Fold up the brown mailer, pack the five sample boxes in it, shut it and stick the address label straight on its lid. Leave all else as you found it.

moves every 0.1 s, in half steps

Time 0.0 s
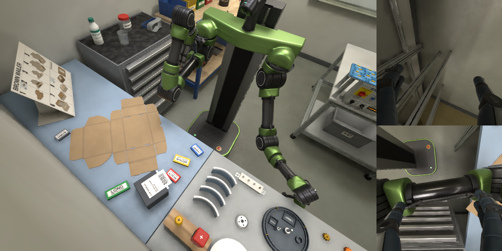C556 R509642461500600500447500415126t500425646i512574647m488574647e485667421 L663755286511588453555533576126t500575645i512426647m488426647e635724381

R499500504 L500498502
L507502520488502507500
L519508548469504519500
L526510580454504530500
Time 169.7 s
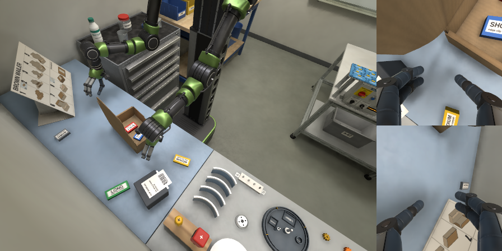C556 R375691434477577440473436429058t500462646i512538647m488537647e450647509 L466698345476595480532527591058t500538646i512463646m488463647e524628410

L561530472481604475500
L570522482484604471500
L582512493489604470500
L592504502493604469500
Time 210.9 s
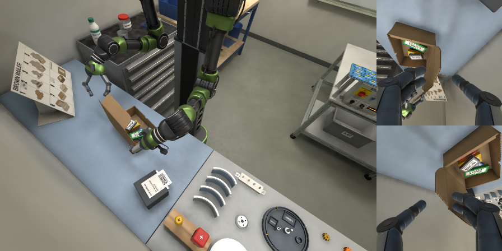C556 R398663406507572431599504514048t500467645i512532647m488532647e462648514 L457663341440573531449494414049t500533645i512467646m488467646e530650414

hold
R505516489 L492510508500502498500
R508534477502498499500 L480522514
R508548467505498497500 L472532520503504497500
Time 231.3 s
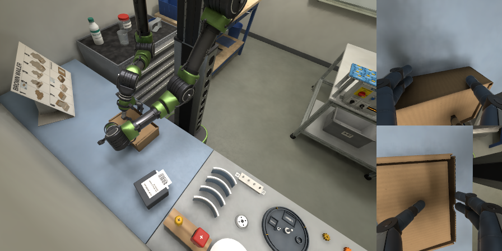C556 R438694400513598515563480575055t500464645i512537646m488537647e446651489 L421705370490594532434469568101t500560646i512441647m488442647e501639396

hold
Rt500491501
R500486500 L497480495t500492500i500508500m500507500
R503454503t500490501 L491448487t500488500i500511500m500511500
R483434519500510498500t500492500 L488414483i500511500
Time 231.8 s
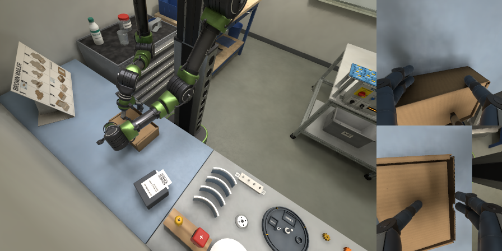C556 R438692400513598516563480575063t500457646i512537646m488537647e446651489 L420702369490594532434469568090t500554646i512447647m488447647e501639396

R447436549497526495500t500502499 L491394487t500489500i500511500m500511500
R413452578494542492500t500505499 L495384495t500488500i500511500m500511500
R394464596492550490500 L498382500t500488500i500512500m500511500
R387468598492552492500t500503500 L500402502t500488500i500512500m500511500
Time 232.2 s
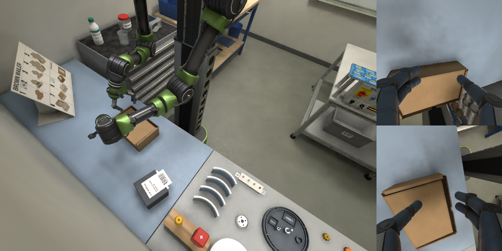C556 R427683410520598510575479562061t500459645i512537646m488537647e447651496 L419684367489594532434469568064t500540646i512460647m488459647e500639396

R385468598492552492500t500502500 L501438502t500488500i500512500m500512500
R385468598494552492500 Lt500489500i500512500m500512500
R388468596494554492500 Lt500496499i500503499m500503499
R387470598494554492500 Lt500487497i500510498m500510498
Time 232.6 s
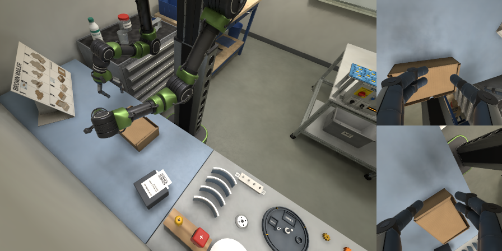C556 R407678426527596498589476538059t500461645i512537646m488537647e452651502 L419676367489594532434469568039t500528646i512472647m488471647e500638395

R387470598494554492500 Lt500497499i500503499m500503499
R387468600494552492500 Lt500489497i500509498m500510498
R385468598494552492500 Lt500503502i500500501m500500501
R385468598494552492500
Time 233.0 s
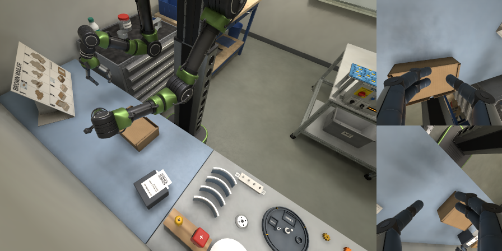C556 R389673442530594484595472511059t500461645i512537646m488537647e453651498 L419676367490594532434469568025t500520644i512478645m488478645e500638395

R385468598494552492500 Lt500506502
R387468598493552494500
R387468600494554492500 Lt500501500
R407474584495544495500
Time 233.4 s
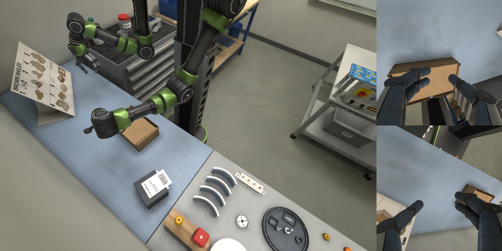C556 R370668458528592471593467483059t500461645i512537646m488537647e443651492 L419677367490594532434469568033t500526646i512476647m488475647e500638395

R442482554497528497500
hold
hold
hold
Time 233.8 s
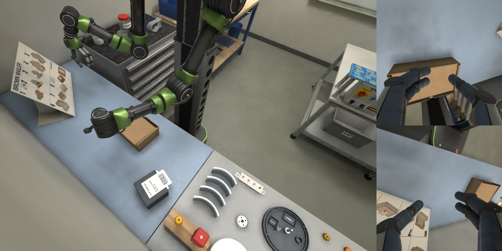C556 R362666464525591466589465473059t500461645i512537646m488537647e438651492 L418677367490594532434469568033t500526646i512476647m488475647e500638395

hold
hold
hold
L502498500
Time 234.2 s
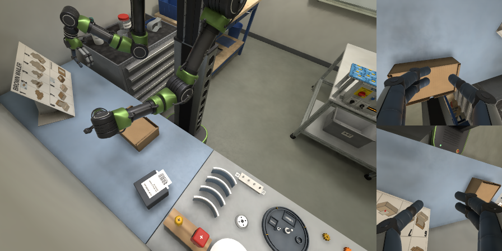C556 R362665464525591467590465472059t500461645i512537646m488537647e438651492 L419677367490594532434469568033t500526646i512476647m488475647e500638395

L502498499
L502498499
hold
hold
hold
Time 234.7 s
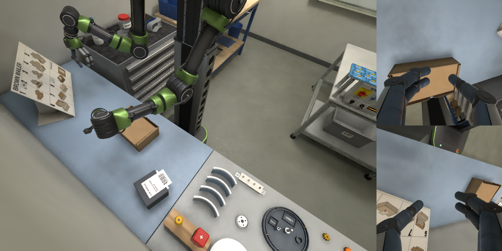C556 R362665464525591467590465472059t500461645i512537646m488537647e438651492 L419676367490594532434469568033t500526646i512476647m488475647e500638395

B497506500
B492517500
B487530500
B483541500
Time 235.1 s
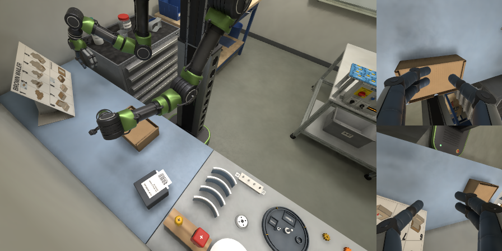C556 R367666463526591466589465472059t500461645i512537646m488537647e445651490 L424677366490594532434470569033t500526646i512476647m488475647e507638393

B479549500
R509494498 B476555500
B474558500
B474557500
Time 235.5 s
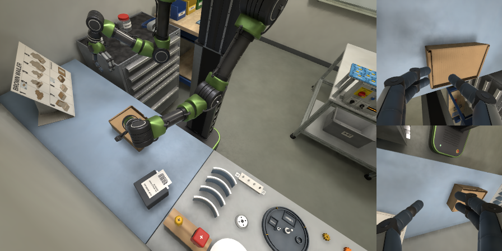C556 R397665456525591467590465472059t500461645i512537646m488537647e469651485 L454676359489594532434469568033t500526646i512476647m488475647e531638388

B476554500
B479548500
B482541500
B487530501
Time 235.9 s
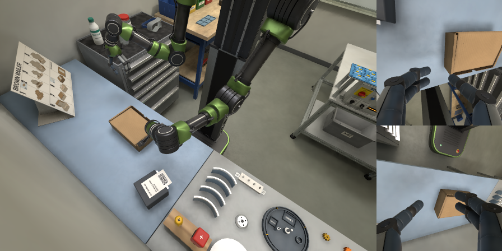C556 R418665451525591467590465472059t500461645i512537646m488537647e491651480 L475676354489594532434469568033t500526646i512476647m488475647e553638383

B492518501
hold
hold
hold
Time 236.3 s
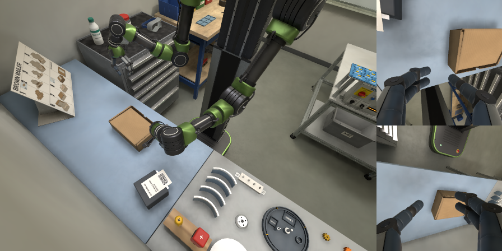C556 R420665451525591467590465473059t500461645i512537646m488537647e496651478 L477677354490594532434469568033t500526646i512476647m488475647e558638382

hold
hold
hold
hold
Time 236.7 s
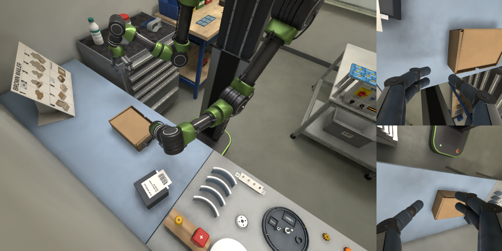C556 R421665451525591467590465473059t500461645i512537646m488537647e496651479 L477676354489594532434469568033t500526646i512476647m488475647e558638382

hold
hold
L507510487478522513500
L517520471456542526500
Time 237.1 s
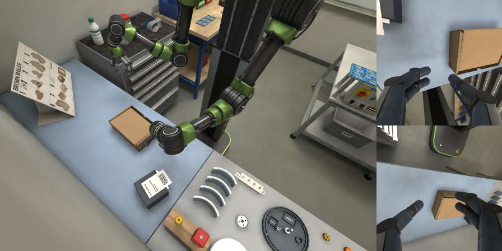C556 R420666451525591467590465473059t500461645i512537646m488537647e496651478 L478677352488595527439471574033t500526646i512476647m488475647e558638382

L528528462440560535500
L531528456433564537500
L531528456433566537500
L532528454432568535500
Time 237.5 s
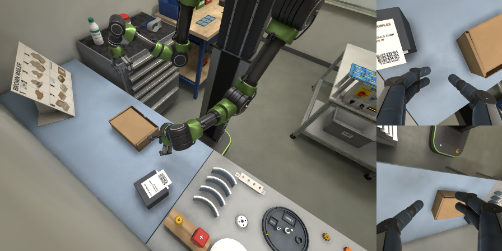C556 R420665451525591467590465473059t500461645i512537646m488537647e496651478 L481682345474596501470491595033t500526646i512476647m488475647e564642386

L532526454432568533500
L534524453432570533500
L537522451432570533500
L539522452432570533500
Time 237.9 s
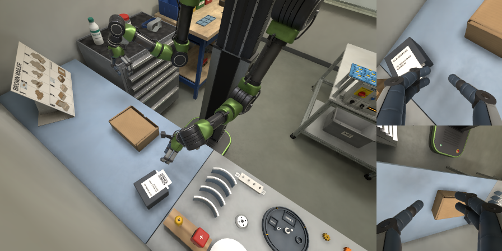C556 R420665451525591467590465473059t500461645i512537646m488537647e496651478 L487687335448583479512532594033t500526646i512476647m488475647e572646392

L541522450433570531500
L541520450433570531500
L541518448433572531500
L541518448435572531500
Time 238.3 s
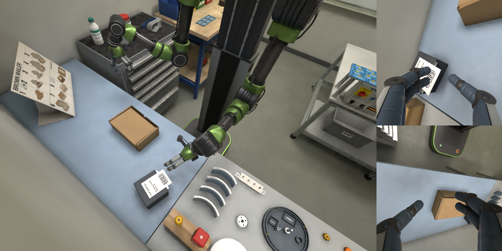C556 R420665451525591467590465473059t500461645i512537646m488537647e496651478 L493690326425561477536568564033t500526646i512476647m488475647e580649396

L542518446435574529500
L542518446435574529500
L541518444435574529500
L538518447439570528500
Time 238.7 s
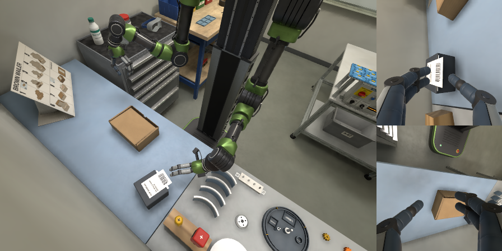C556 R420665451525591467590465473059t500461645i512537646m488537647e496651478 L499692317409541495539590517033t500526646i512476647m488475647e583649394

L527512464458550521500
L517506481
L507500498491510504500
hold
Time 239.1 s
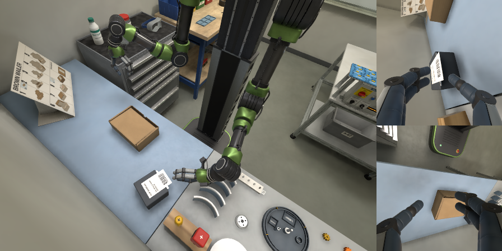C556 R420665451525591467590465473059t500461645i512537646m488537647e496651478 L501694314406534506534594498033t500526646i512476647m488475647e583647389

L501498502
hold
hold
L475508500
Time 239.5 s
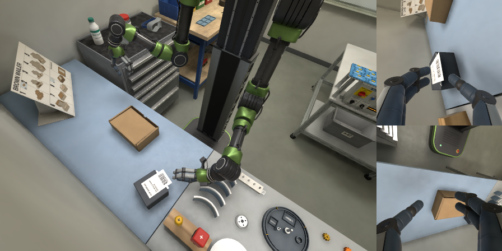C556 R420665451525591467590465473059t500461645i512537646m488537647e496651478 L501694314406534506534594498033t500526646i512476647m488475647e583647389

L450518502500500498500
L437522503
L443520505
L452516505
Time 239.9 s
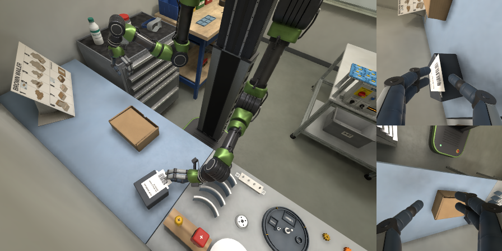C556 R420665451525591467590465473059t500461645i512537646m488537647e496651478 L491697314406535506535594498033t500526646i512476647m488475647e579646386

L458514504
L472508504
hold
L498500501
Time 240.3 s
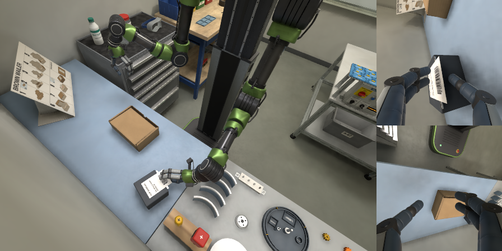C556 R420665451525591467590465473059t500461645i512537646m488537647e496651478 L487699314406535506535594498033t500526646i512476647m488475647e576645384

hold
hold
Lt500495500i500504500m500505500
Li500505500
Lt500495500i500505500m500505500
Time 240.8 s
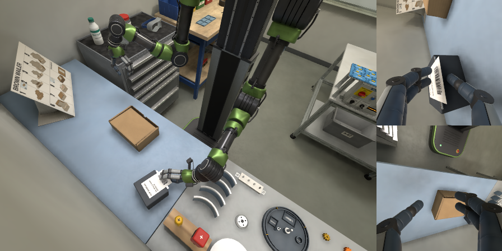C556 R420665451525591467590465473059t500461645i512537646m488537647e496651478 L486699314406535506535594498026t500522646i512479647m488479647e576645384

Lt500495500i500505500m500506500
Lt500495500i500505500m500505500
Lt500495500i500505500m500505500
Lt500495500i500505500m500506500
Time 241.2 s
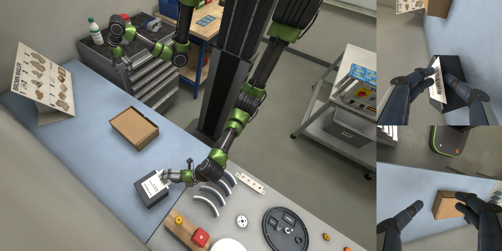C556 R420665451525591467590465473059t500461645i512537646m488537647e496651478 L486699314406535506535594498015t500517646i512484647m488484647e576645384

Lt500495500i500505500m500506500
Lt500495500i500505500m500506500
Lt500495500i500505500m500506500
Lt500495500i500505500m500506500
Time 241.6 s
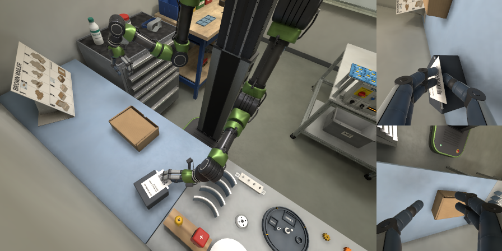C556 R420665451525591467590465473059t500461645i512537646m488537647e496651478 L486699314406535506535594498004t500511646i512490647m488490647e576645384

Lt500495500i500505500m500501500
Lt500495500i500506500m500500499
L501500502t500498499i500502499m500504498
Lt500495497i500505497m500508497
Lt500491495i500508495m500511496
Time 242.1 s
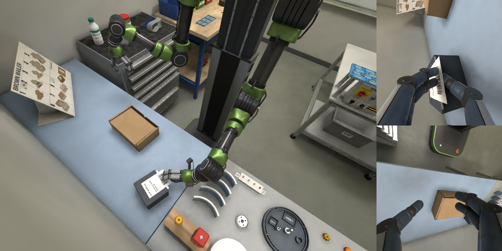C556 R420665451525591467590465473059t500461645i512537646m488537647e496651478 L486699314406535506535594498000t500507645i512491647m488491647e576645384

L501498502502500499500t500491495i500509496
L500492500512500484500
L499482498525500467500
L495472497534500455500
